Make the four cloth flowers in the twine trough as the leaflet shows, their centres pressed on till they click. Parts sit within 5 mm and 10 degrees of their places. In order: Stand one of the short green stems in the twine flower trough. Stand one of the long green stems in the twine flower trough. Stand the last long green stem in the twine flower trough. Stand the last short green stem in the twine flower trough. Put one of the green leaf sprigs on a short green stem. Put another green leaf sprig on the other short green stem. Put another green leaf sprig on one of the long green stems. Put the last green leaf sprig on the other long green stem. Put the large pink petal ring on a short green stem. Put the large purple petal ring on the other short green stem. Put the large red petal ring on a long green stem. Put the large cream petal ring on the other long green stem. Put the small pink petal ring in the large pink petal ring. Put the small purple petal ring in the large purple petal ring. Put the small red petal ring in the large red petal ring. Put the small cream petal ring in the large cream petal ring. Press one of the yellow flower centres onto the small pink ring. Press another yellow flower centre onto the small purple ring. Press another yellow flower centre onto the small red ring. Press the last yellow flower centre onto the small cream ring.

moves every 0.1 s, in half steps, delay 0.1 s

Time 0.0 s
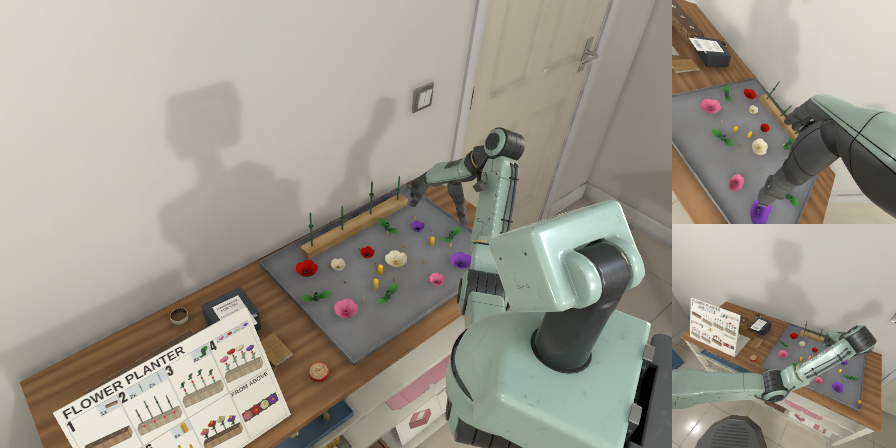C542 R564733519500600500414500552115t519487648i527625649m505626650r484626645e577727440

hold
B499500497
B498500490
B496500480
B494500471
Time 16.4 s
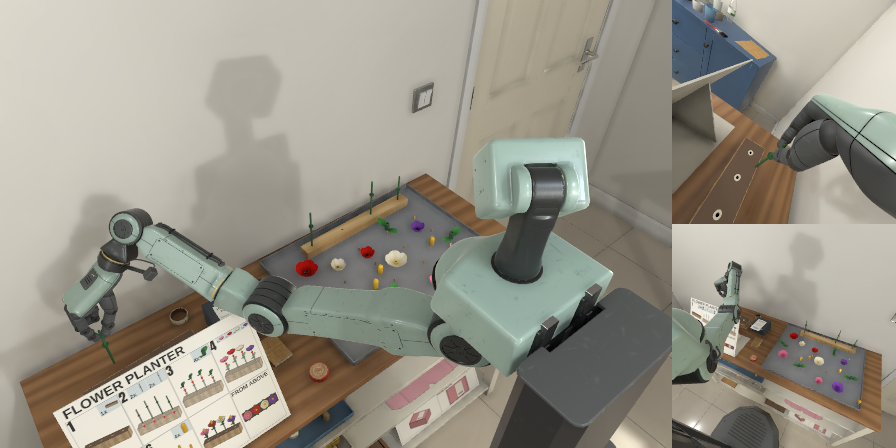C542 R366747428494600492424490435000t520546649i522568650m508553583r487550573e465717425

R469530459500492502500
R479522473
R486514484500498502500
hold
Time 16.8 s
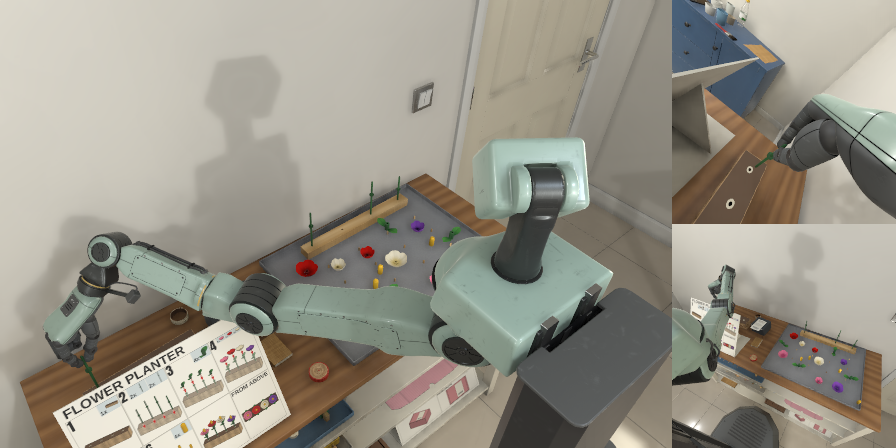C542 R358755418494599492429490430000t520546649i522568650m508553583r487550573e460709420

hold
hold
hold
hold
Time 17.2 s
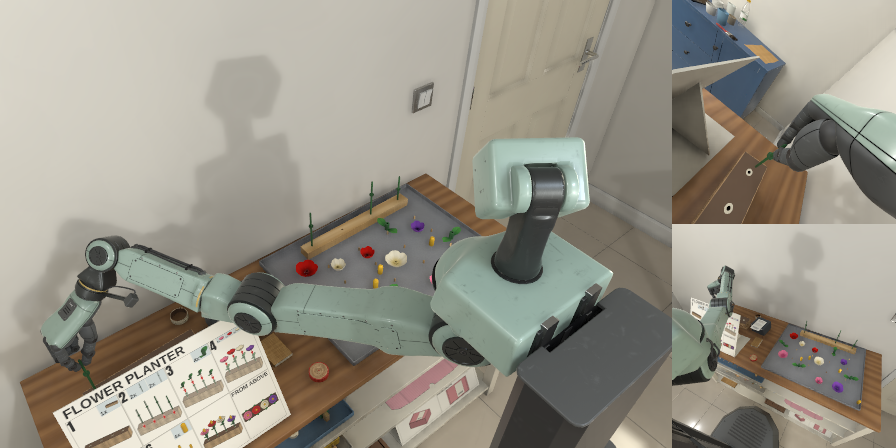C542 R358755417494599492430490430000t520546649i522568650m508553583r487550573e460709420

R502504502
R506508502
R510512504
R512516504
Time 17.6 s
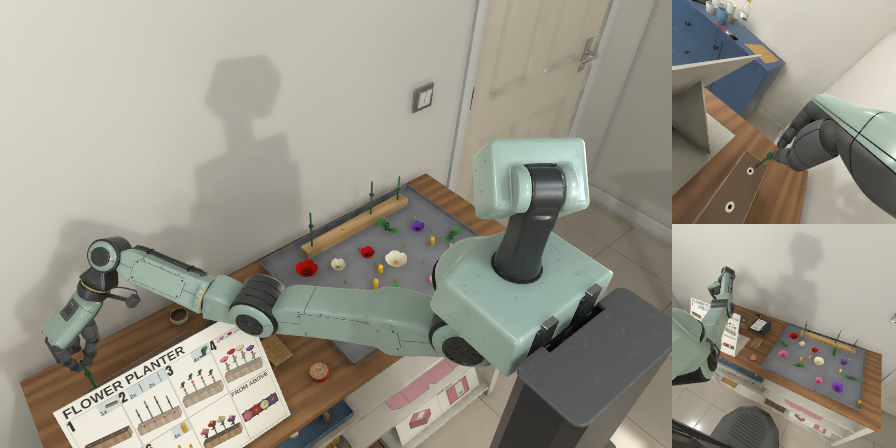C542 R359757418494599492430490430000t520546649i522568650m508553583r487550573e461712420

R508516502
R504512500
R500510500
R496510498
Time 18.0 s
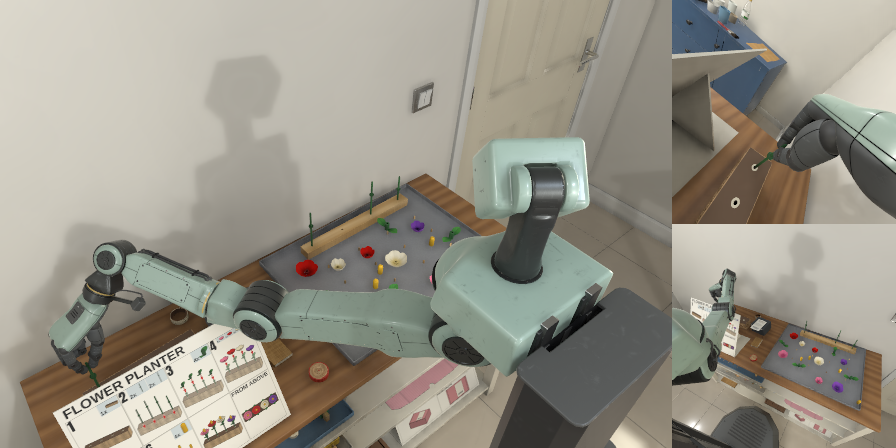C542 R360760418494599492429490430000t520546649i522568650m508553583r487550573e462715420

R496508498
R498508498
R498508500
R500506500
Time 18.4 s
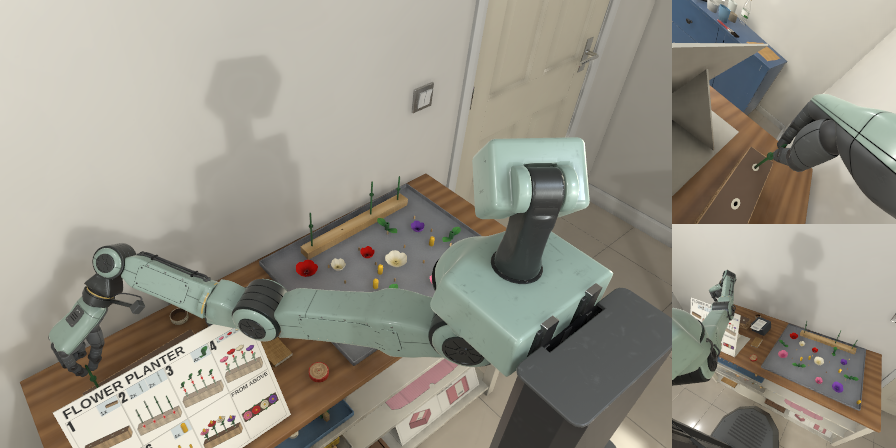C542 R359762418494599492429490430000t520546649i522568650m508553583r487550573e462714420

R500504500
hold
hold
hold
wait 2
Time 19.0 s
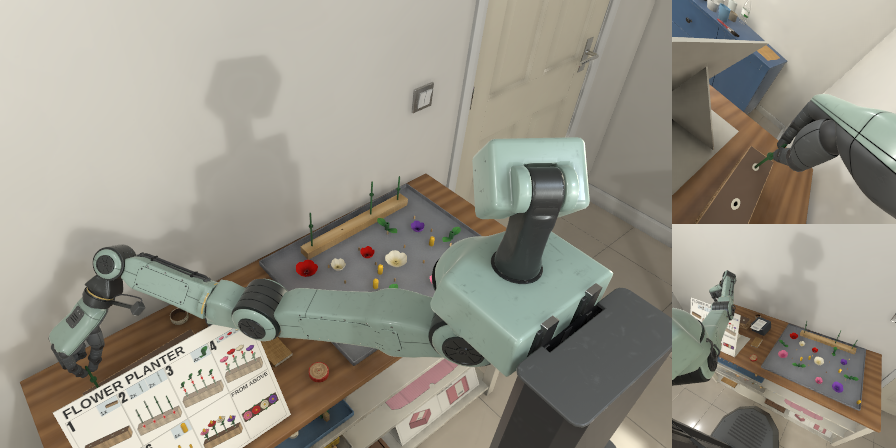C542 R359762418494599492429490430000t520546649i522568650m508553583r487550573e462714420

R502500500
hold
hold
hold
R500506500
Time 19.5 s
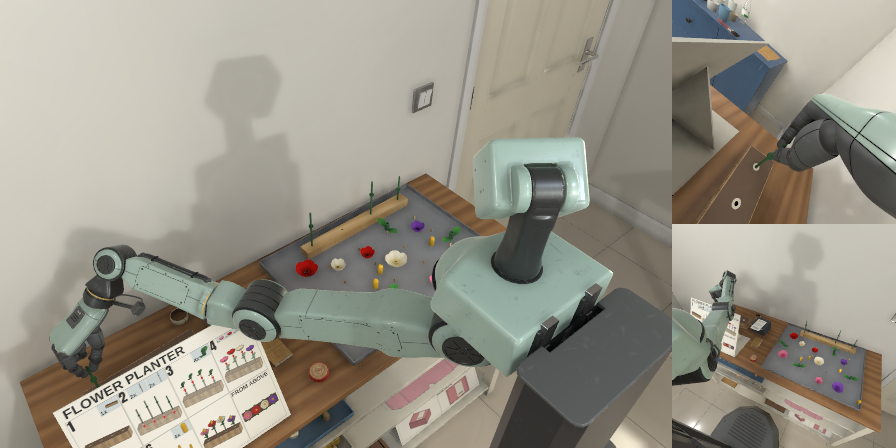C542 R359762418494599492429490430000t520546649i522568650m508553583r487550573e462714420

R502514500
R502522498502500500500
R500526498
R500522498
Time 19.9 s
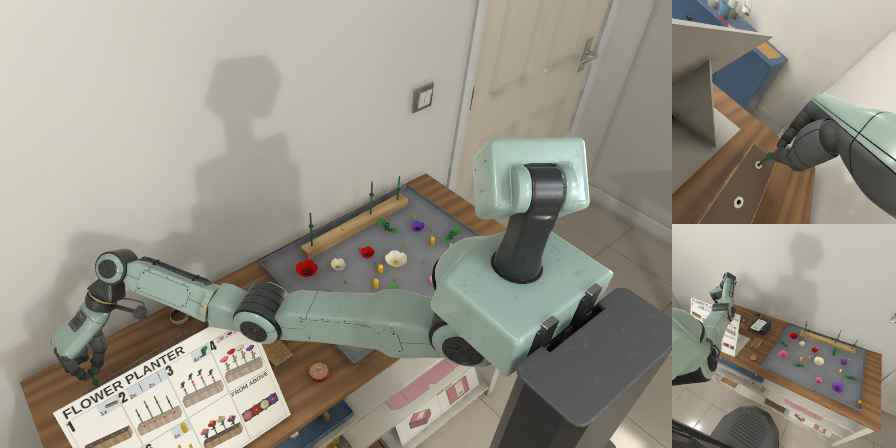C542 R360766418494600493429490430000t520546649i522568650m508553583r487550573e462715420

R500518500
R500516502
R500512502
R500506500
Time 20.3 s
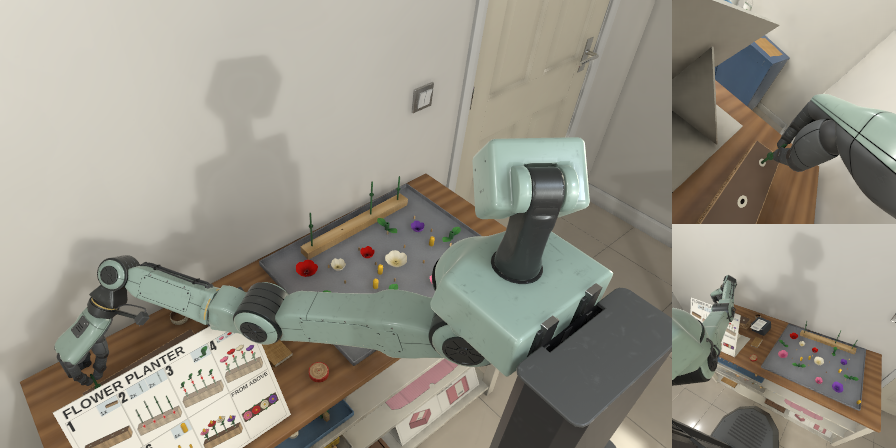C542 R360770418494600493430490430000t520546649i522568650m508553583r487550573e462716419

hold
hold
hold
Rt499503499i500497499
Rt500501500i500499500
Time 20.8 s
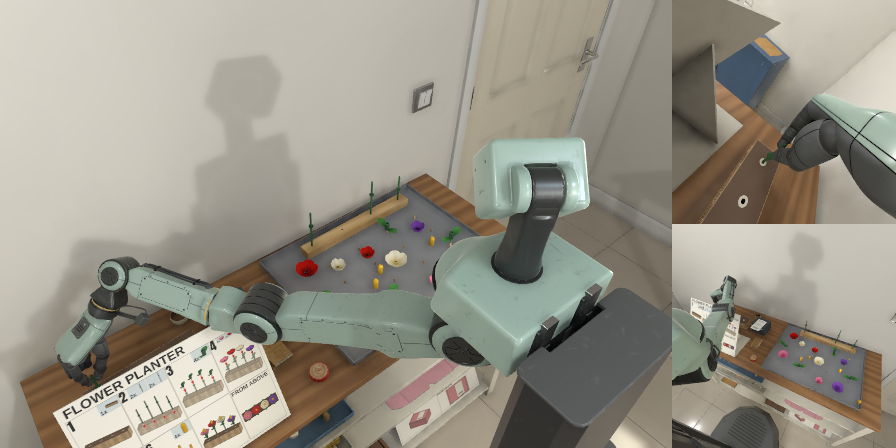C542 R360771418494600493429490430000t520546649i522568650m508553583r487550573e462716419

Rt500499500i500501500
hold
Rt501499500i500501500
Rt501499500i500501500
Rt500497500i499503500
Rt499494500i499505500m500500502r500500502
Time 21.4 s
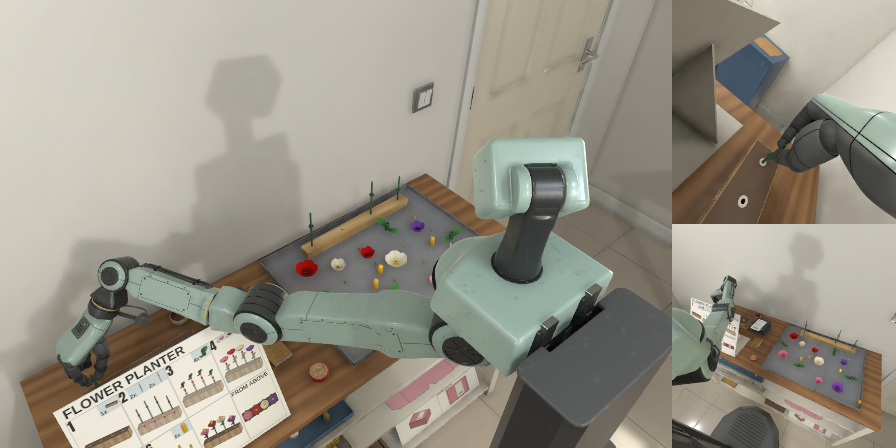C542 R360771418494600493429490430000t520544649i522569651m508553583r487550573e462716419

Rm500499504r500499504
Rm500499504r500499505
Rm500500503r500499504
Rm500500503
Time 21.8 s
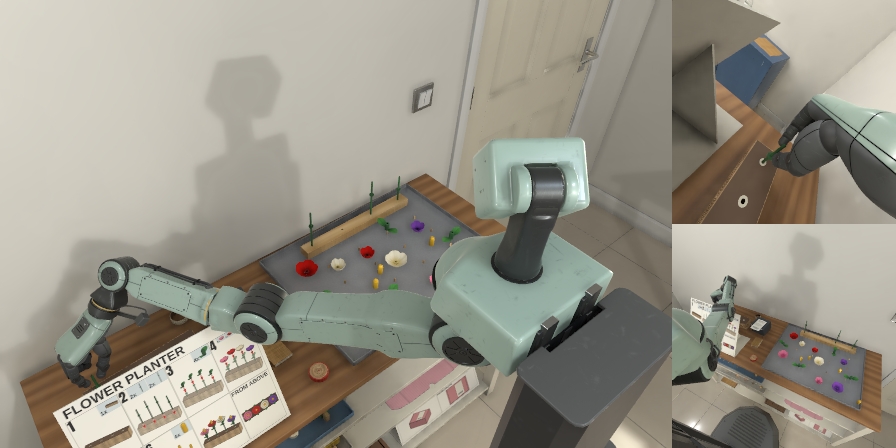C542 R360771418494600493429490430005t519539649i521574651m508552587r487548578e462716419

Rm500501502
Rr500500501
hold
Rm500500501
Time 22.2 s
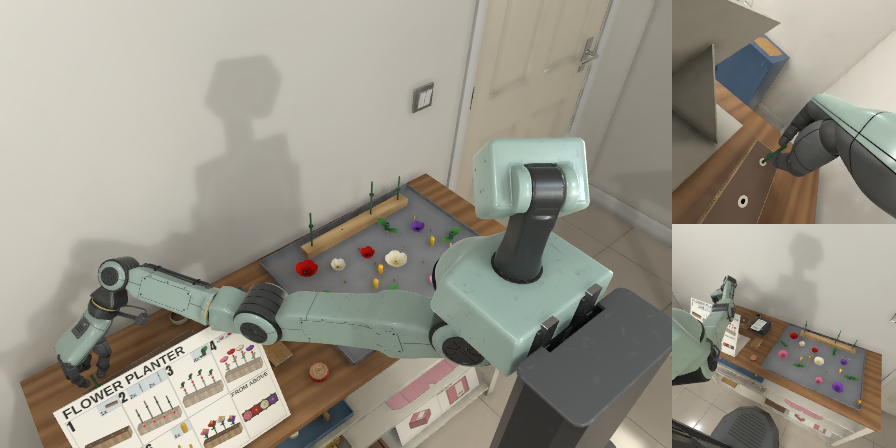C542 R360771418494600493429490430005t519539649i521574651m508553589r487548579e462716419

hold
hold
R500486500t500499500
R500472504t500496500i500503500
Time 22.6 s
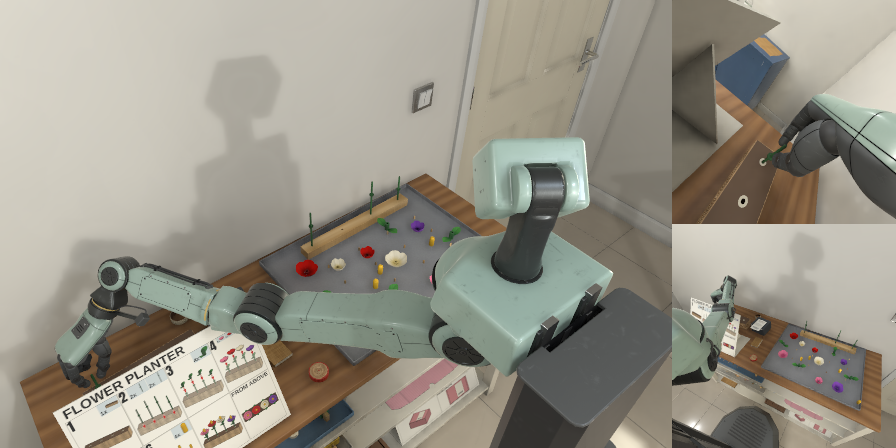C542 R360771418494600493429490430005t519539649i521574651m508552590r487548580e462716419

R504456516500502500500
R509448536500506498500
R516452574500512498500
R525462607500520498500
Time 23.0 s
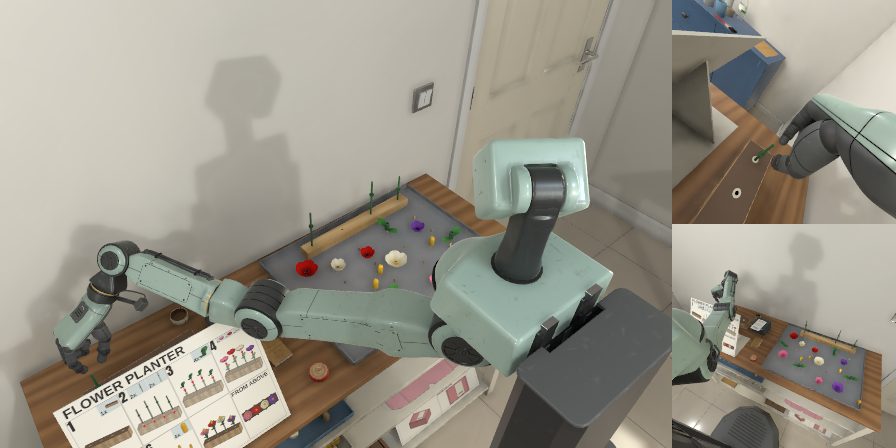C542 R361760426494600493426491433011t519535649i521577651m508553590r487548580e463715424

R535472623498526498500
R543476621498530498500
R551478617500536498500
R561482610500540498500
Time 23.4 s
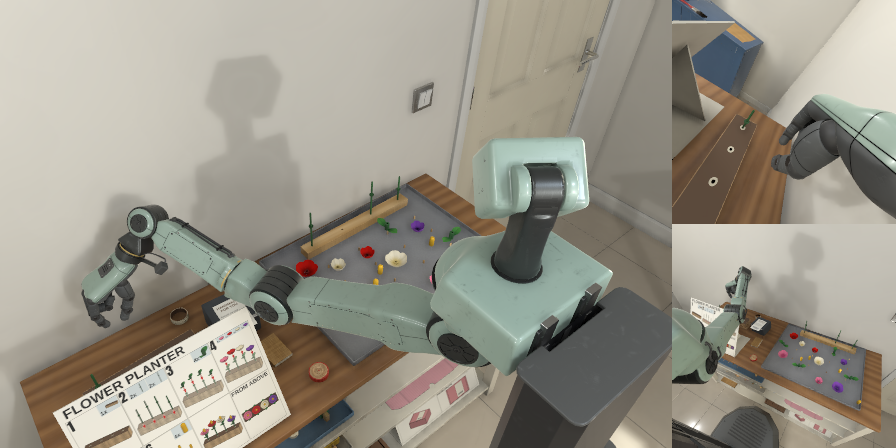C542 R369754450493600494414491449011t519535649i521577651m508553590r487548580e469717432

R569488604500542496500
R577492598500542496500
R584496590500544496500
R590500582500546496500
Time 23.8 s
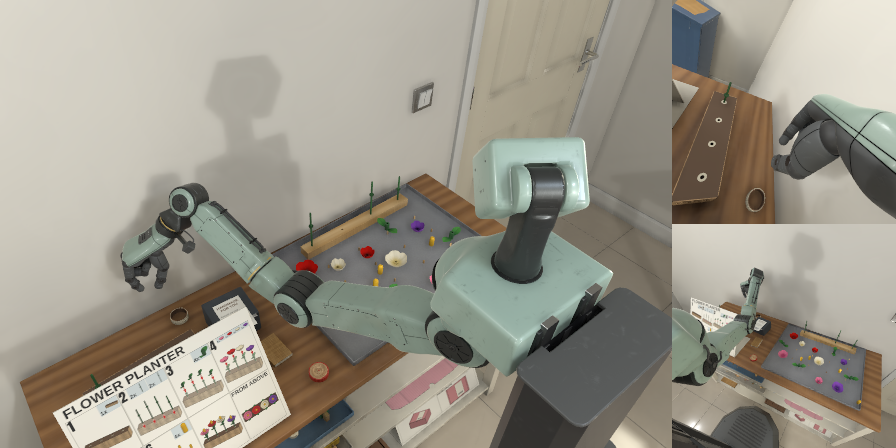C542 R385752473493600495403492479011t519535649i521577651m508553590r487548580e479730440

R592504576500548496500
R592504572500548494500
R594504571500546494500
R596506569500546496500
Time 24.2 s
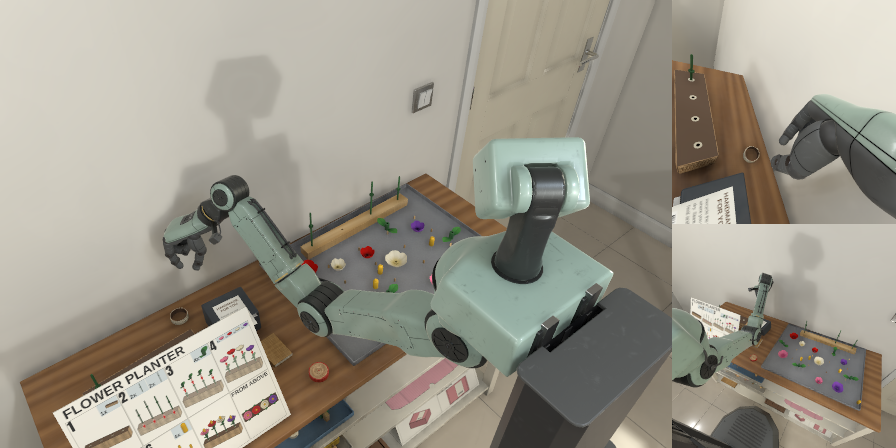C542 R408752492494600498402495520011t519535649i521577651m508553590r487548580e494744444

R596506567500546496500
R596504567500546494500
R600502569500548494500
R600502573500548494500
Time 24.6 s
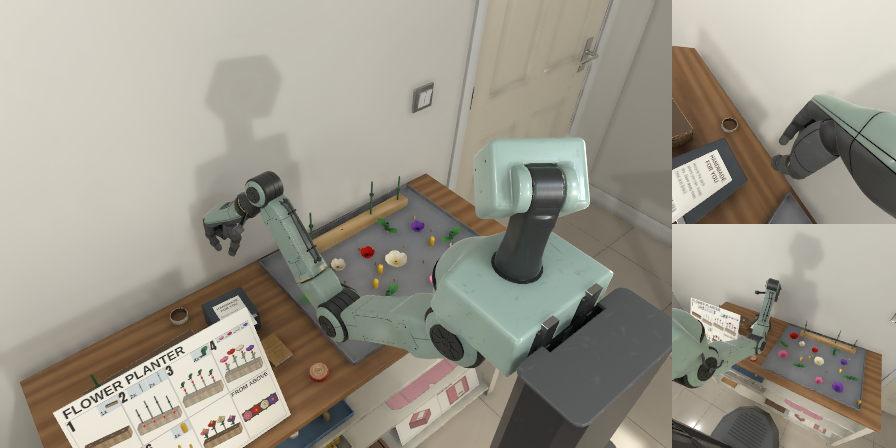C542 R427753505495600499413497549011t519535649i521577651m508553590r487548580e502750445

R602500577500546494500
R602498579500544496500
R604496581500542496500
R602496583500538496500
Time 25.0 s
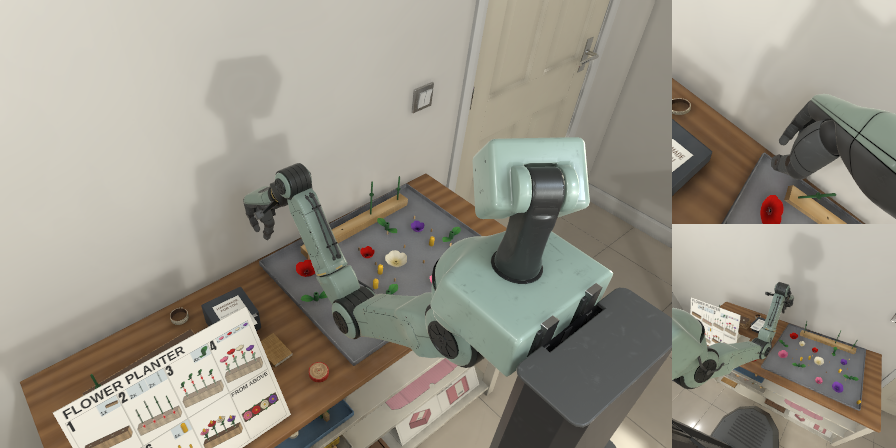C542 R449752522497600499435499576011t519535649i521577651m508553590r487548580e510752449

R600494583500534496500
R598494581500530496500
R586494572500522496500
R572496560502516496500
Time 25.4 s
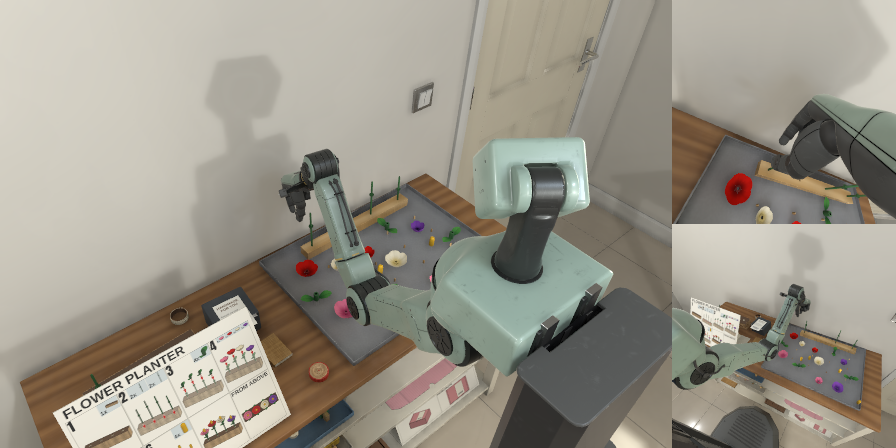C542 R471751540499600499455500589011t519535649i521577651m508553590r487548580e518750456

R551496541502510498500
R529498525502506500500
R514498512
R504500504500500498500
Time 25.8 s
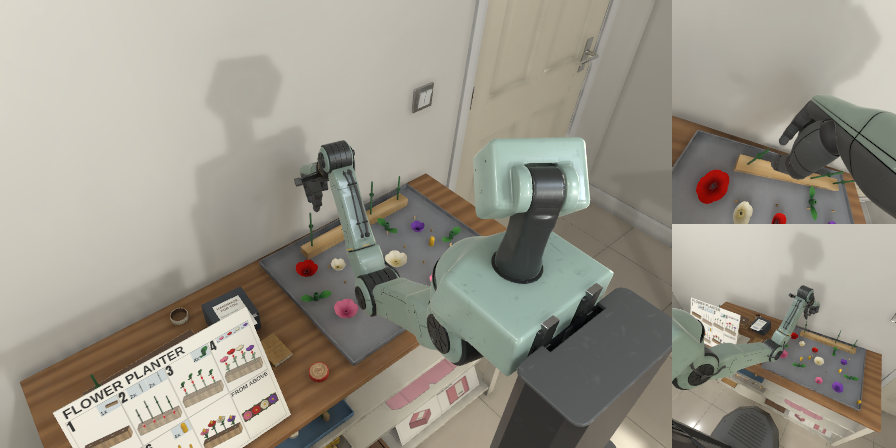C542 R481751548499600500461500592011t519535649i521577651m508553590r487548580e523748461

hold
hold
hold
hold
R496508502
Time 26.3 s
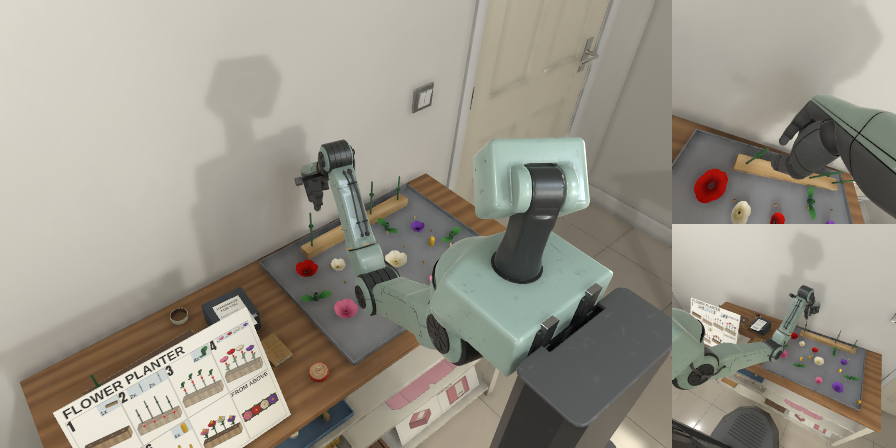C542 R481751548500600500461501592011t519535649i521577651m508553590r487548580e523747461

R492520504
R488536506
R484546508
R488548506502500500500
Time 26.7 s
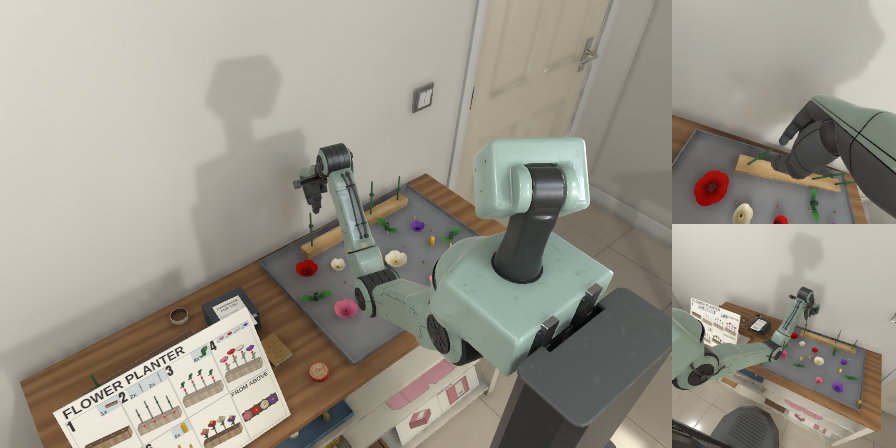C542 R480755549500600499461501592011t519535649i521577651m508553590r487548580e523748460

R494544502
R498534500
R500522500
hold
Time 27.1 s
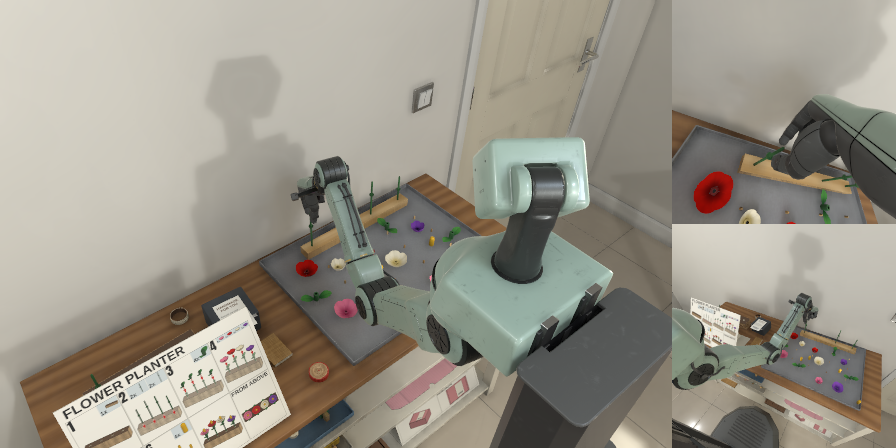C542 R478765550500600500461500592011t519535649i521577651m508553590r487548580e524752456

R500504500
R500500500
hold
Rt500504500i500496500
Rt500507500i500493500
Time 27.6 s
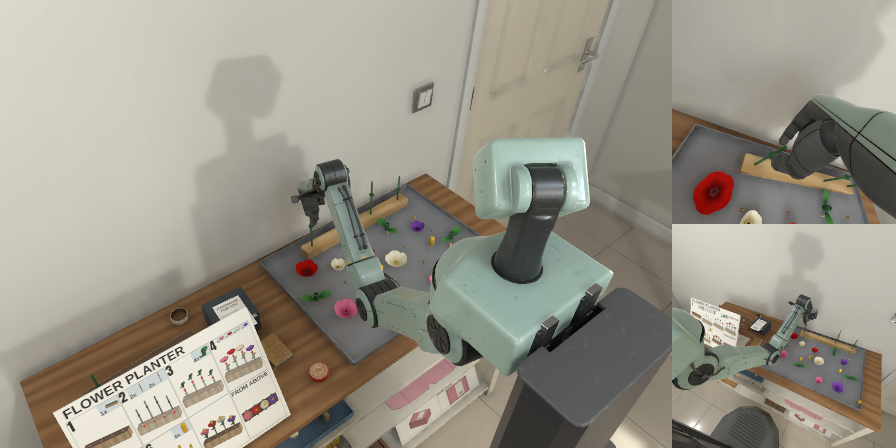C542 R478766550500600500461500592011t519535649i521577651m508553590r487548580e524753456

Rt500507500i501493500
Rt500506500i501493500
Rt500506500i501493500
Rt500506499i501493499
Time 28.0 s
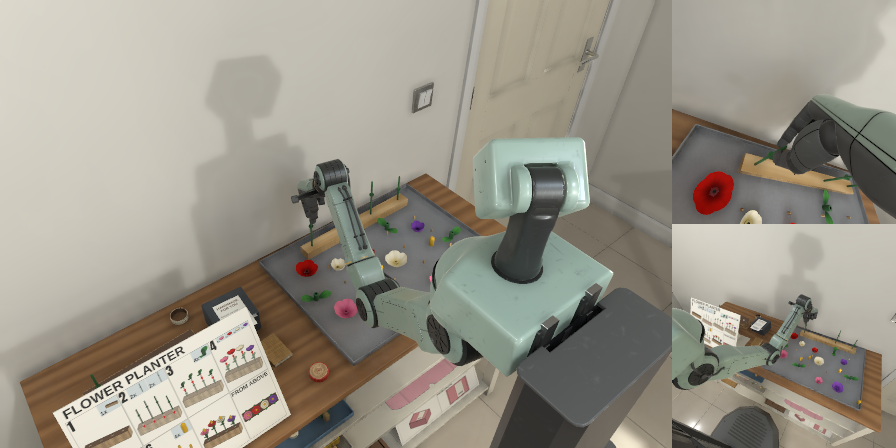C542 R478766550500600500461500592000t519544649i522568651m508553590r487548580e524753456

hold
Rt501505498i501494498m500500498r500500499
Rm500500496r500500497
Rr500500496
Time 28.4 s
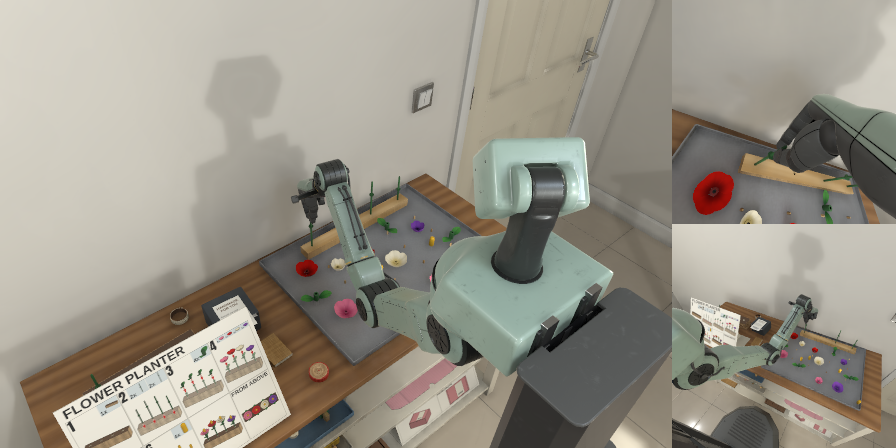C542 R478766550500600500461500592000t519545649i522566651m508553589r487548579e524753456

Rm500500496
Rm500500496r500501497
R500494500
R500486500
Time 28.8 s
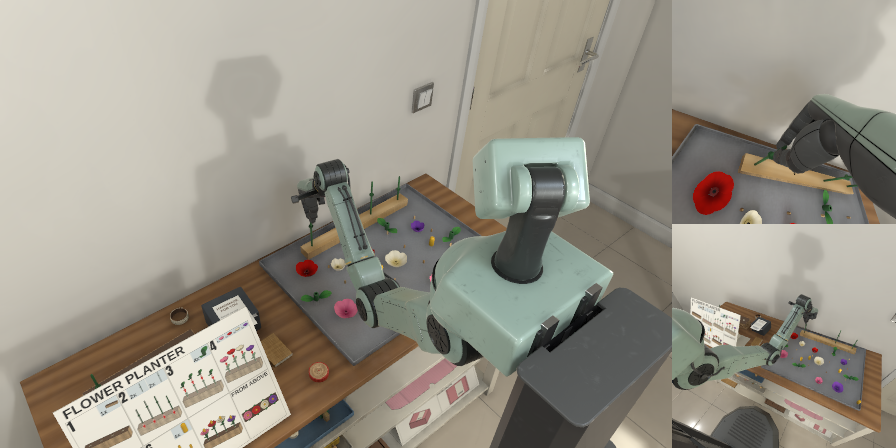C542 R478765550500600500461500592000t519545649i522565651m508553583r487549574e524752456

R500474500
R500466498
R500458500
R500456500
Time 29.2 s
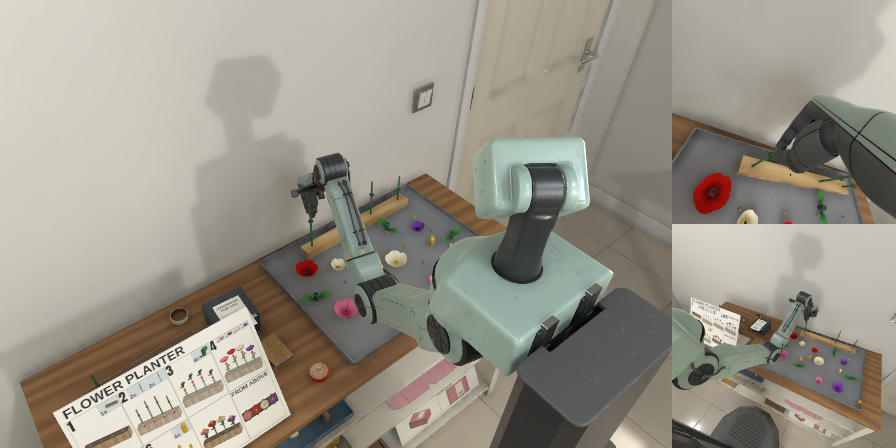C542 R478758550500600500461500592000t519545649i522565651m508553583r487549574e523750459

R500466500
R500480500
R500490500
hold
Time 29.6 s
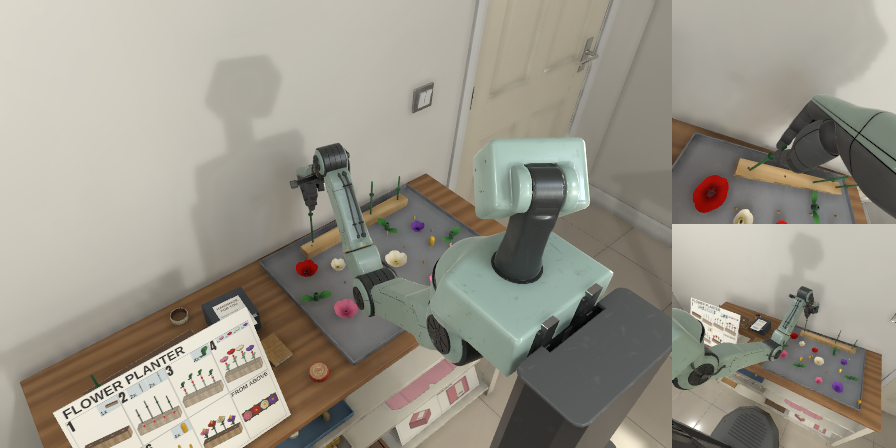C542 R478753550500600500461500592000t519545649i522565651m508553583r487549574e522747460

hold
hold
R492498496
R484496490
R473490479500498500500
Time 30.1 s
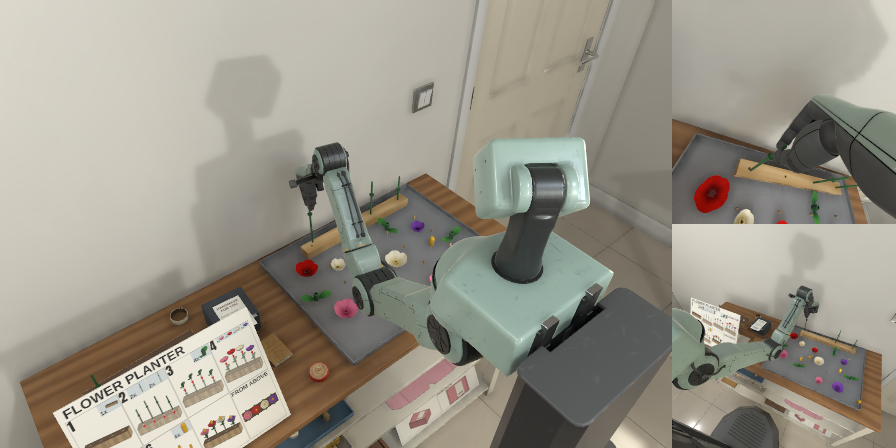C542 R476753549500600500461500592000t519545649i522565651m508553583r487549574e521747460

R461484469
R447476457500496500500
R438470442500494500500
R430462428500492502500
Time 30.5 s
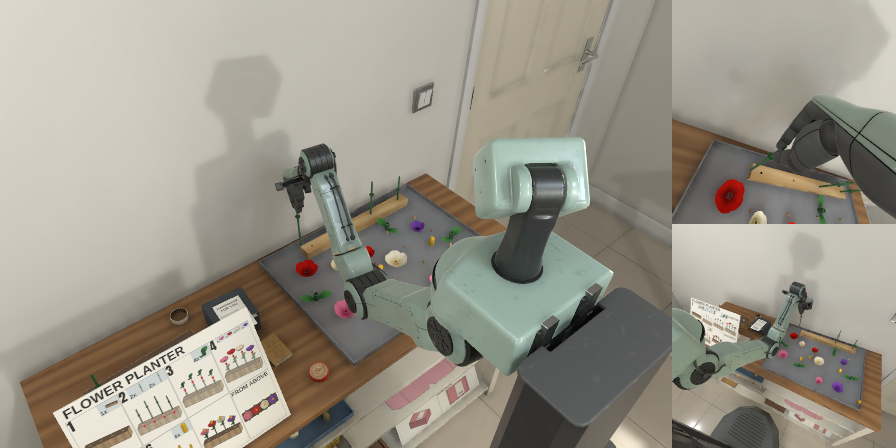C542 R467749541500600500459500591000t519545649i522565651m508553583r487549574e517747458

R424458416500490502500
R420462412500488500500
R418468410500486500500
R412476412500486500500
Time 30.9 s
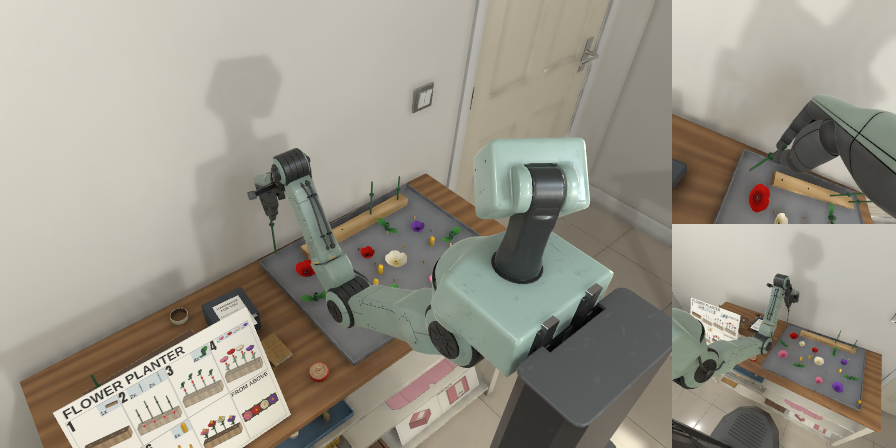C542 R448740520499600502451498587000t519545649i522565651m508553583r487549574e504746450

R408484414500486500500
R406492415500484502500
R406498417500482502500
R406502417500484502500
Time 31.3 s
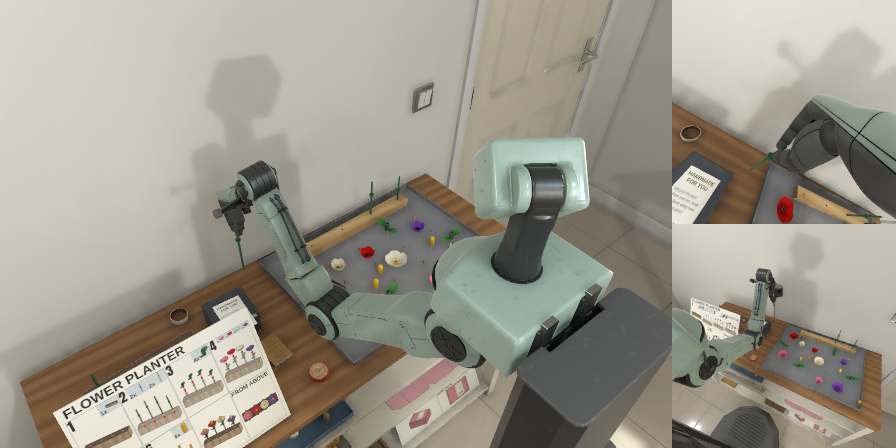C542 R428738502498600502441497580000t519545649i522565651m508553583r487549574e493745441

R408506416500484502500
R410510412502484502500
R414510408502484502500
R423510402500484502500
